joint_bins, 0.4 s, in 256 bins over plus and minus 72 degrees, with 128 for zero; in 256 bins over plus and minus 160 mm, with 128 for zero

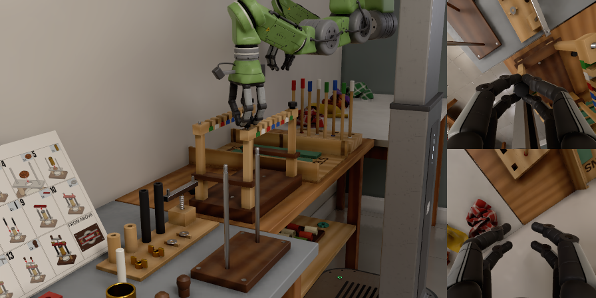R joints 21 -5 75 44 119 152 41, 504 -347 1037, 1 3 -100, 56 83 3, 33, tips 18 -25 146, 18 25 147, -18 24 146, -18 -25 147. L joints 77 -20 91 39 125 142 -165, 179 595 1023, 1 -1 -100, 84 -54 1, 0, tips 19 8 146, 18 -7 145, -18 -8 145, -18 8 146. Torso joints 801. Base. Camera -407 1739 1301, 48 -84 -26, -87 -49 -2

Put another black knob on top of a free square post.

128 128 128 128 128 128 128 66 128 128 128 128 128 128 128 128 128 128 128 128 128 128 127 130 127 129 136 50 128 140 129 128 114 130 128 114 130 128 143 130 128 128 128 128
